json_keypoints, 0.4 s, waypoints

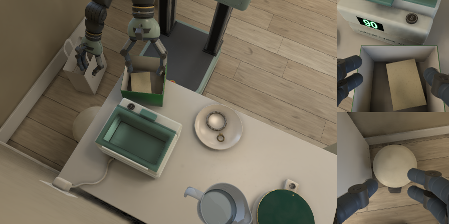R 569 -181 819, 50 -5 -87, -10 -100 0, 34, tips 0 -26 146, 12 25 147, -12 25 147. L 599 106 1092, 58 29 -77, 33 -94 -10, 72, tips 0 46 146, 12 -44 147, -12 -44 147. Camera 951 328 1797, -34 -13 -93, -43 90 3
{"right": {"points": [509.3, -175.1, 922.5, 571.6, -153.9, 818.7, 566.3, -207.8, 818.6], "thumb": [0.0, -26.2, 145.6], "index": [11.5, 25.1, 146.8], "middle": [-11.5, 25.1, 146.8]}, "left": {"points": [530.0, 71.9, 1183.8, 614.3, 63.0, 1087.1, 583.8, 149.7, 1096.6], "thumb": [0.0, 45.6, 145.6], "index": [11.5, -43.9, 146.8], "middle": [-11.5, -43.7, 146.5]}}

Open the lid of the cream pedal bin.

{"right": {"points": [509.2, -175.0, 922.6, 571.6, -153.6, 818.7, 566.2, -207.9, 818.6], "thumb": [0.0, -27.0, 145.6], "index": [11.5, 25.4, 146.9], "middle": [-11.5, 25.4, 146.9]}, "left": {"points": [505.3, 132.2, 1245.6, 591.7, 111.9, 1145.0, 541.2, 220.5, 1151.2], "thumb": [0.0, 59.0, 145.5], "index": [11.5, -57.9, 146.7], "middle": [-11.5, -58.2, 146.4]}}
